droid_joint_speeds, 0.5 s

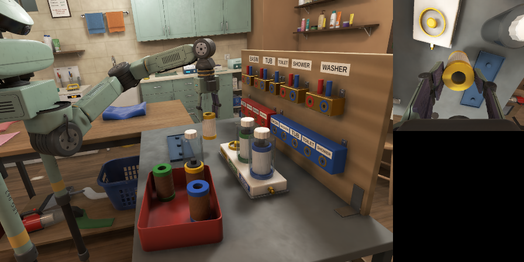R joints -61 112 80 85 68 102 -136, 739 129 166, -1 0 -100, -95 -30 1, 54. Torso joints 619. Base. Camera 597 -746 435, 9 93 -35, 99 -13 -9

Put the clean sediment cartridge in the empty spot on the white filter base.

[0.62, 0.01, 0.20, -0.68, 0.09, 0.05, 0.09, 0.59, 0.000, 0.000, 0.000, 0.000]
